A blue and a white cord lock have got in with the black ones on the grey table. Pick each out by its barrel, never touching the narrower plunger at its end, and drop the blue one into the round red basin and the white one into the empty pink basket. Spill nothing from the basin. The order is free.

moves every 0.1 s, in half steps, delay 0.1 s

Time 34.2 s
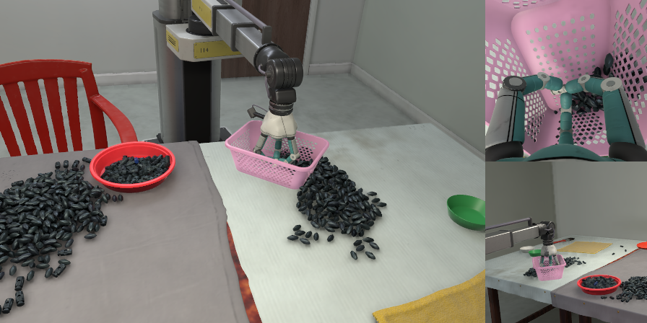C532 R529641482501600500594499533009t500486633i506504631m486508633e522579506

Rt500496500i504502500m497502500
Rt500493500i510505501m494503500
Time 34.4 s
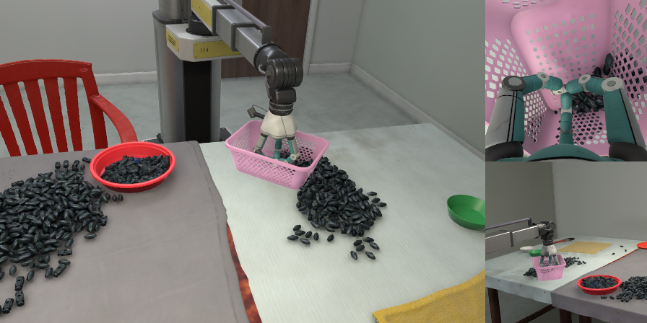C532 R529641482501600500594499533010t500485633i507505631m486509633e522579506

Rt500494500i511506501m494503500
Rm497502500
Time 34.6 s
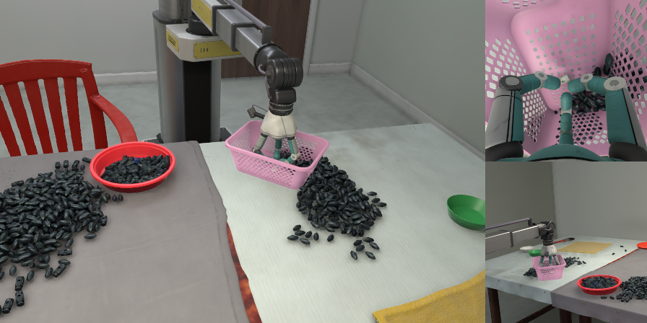C532 R529641482501600500594499533018t500481633i511507631m483510633e522579506

Ri505502501m499500500
Ri502501501
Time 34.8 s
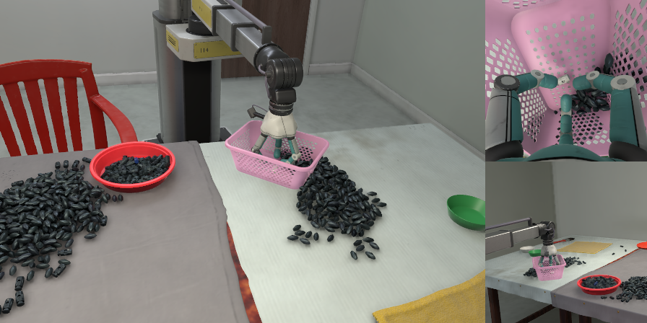C532 R529641482501600500594499533028t500478633i517510632m480512633e522579506

hold
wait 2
R500494500e501494502
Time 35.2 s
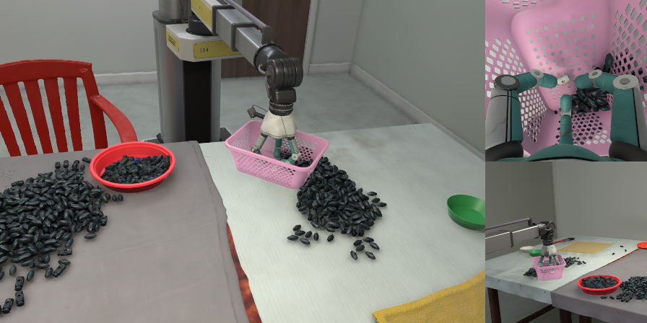C532 R529641482501600500594499533029t500477633i519511632m480511633e522579506

R500480500e501480502
R500464500e501466502
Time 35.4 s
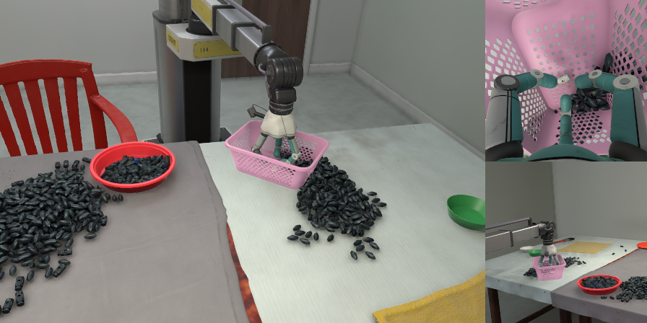C532 R529641482501600500594499533029t500477633i519511632m480511633e522579506

R500452500e501458502
R500442500e501456502
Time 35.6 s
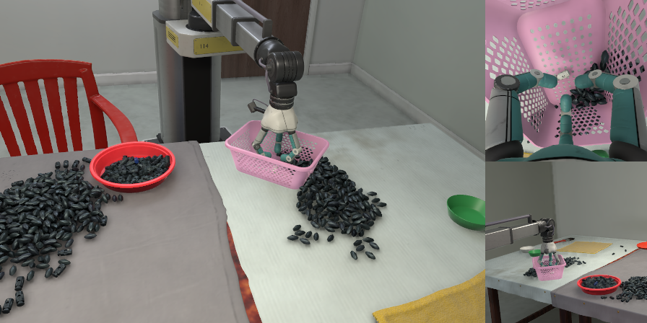C532 R529636482501600500594499533029t500477633i519511632m480511633e522575505

R500442500e501456502
R500442500e501456502
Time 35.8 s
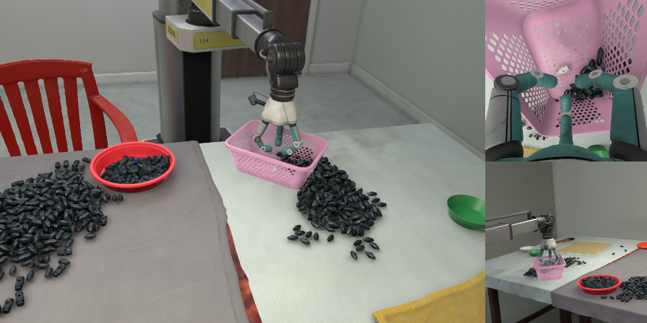C532 R529631482501600500594499533029t500477633i519511632m480511633e522570505

R500442500e501456502
R500446500e501456502
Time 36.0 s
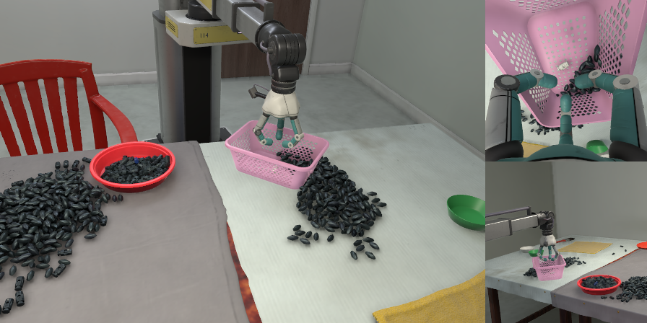C532 R529626482501600500594499533029t500477633i519511632m480511633e522565505

R500456500e501456502
R500472500e501472502
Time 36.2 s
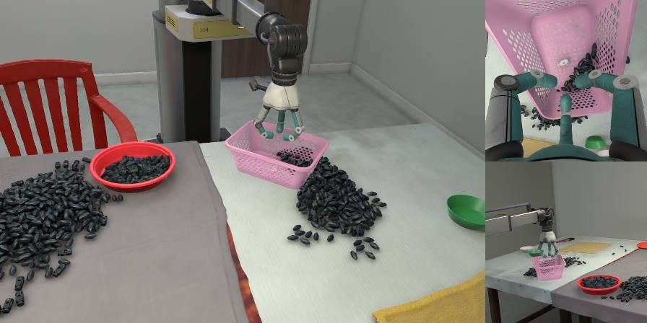C532 R529621482501600500594499533029t500477633i519511632m480511633e522560505

hold
hold
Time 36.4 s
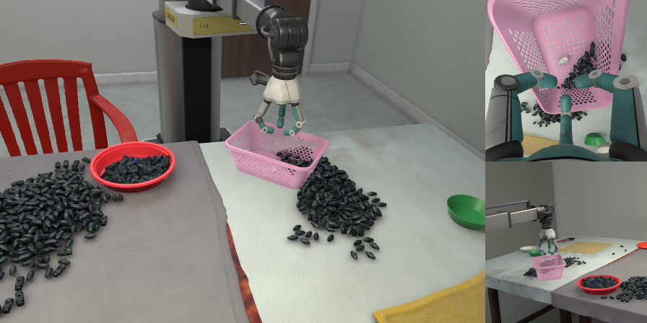C532 R529618482501600500594499533029t500477633i519511632m480511633e522557505

hold
hold
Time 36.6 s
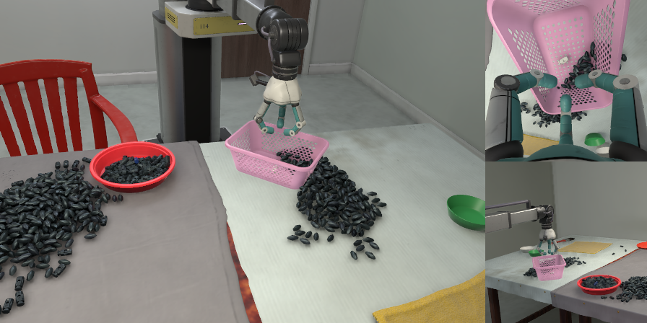C532 R529618482501600500594499533029t500477633i519511632m480511633e522557505

hold
hold
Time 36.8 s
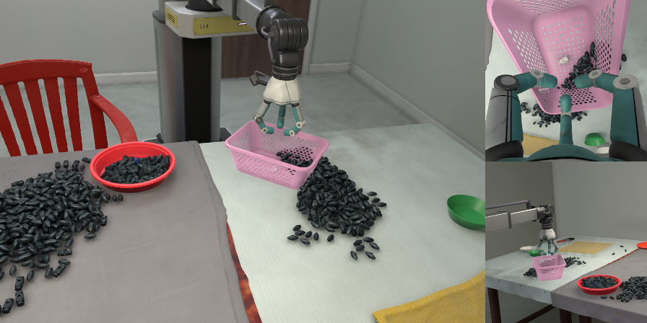C532 R529618482501600500594499533029t500477633i519511632m480511633e522557505

hold
hold
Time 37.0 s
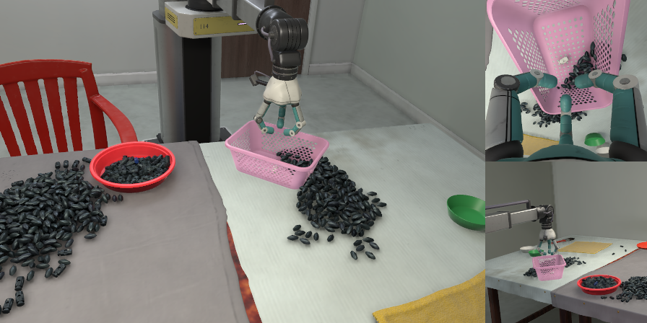C532 R529618482501600500594499533029t500477633i519511632m480511633e522557505

hold
hold
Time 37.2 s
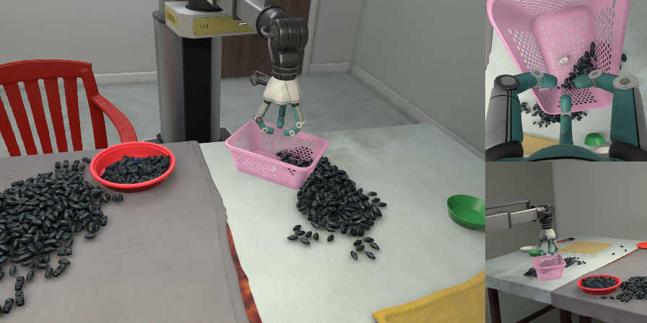C532 R529618482501600500594499533029t500477633i519511632m480511633e522557505

done
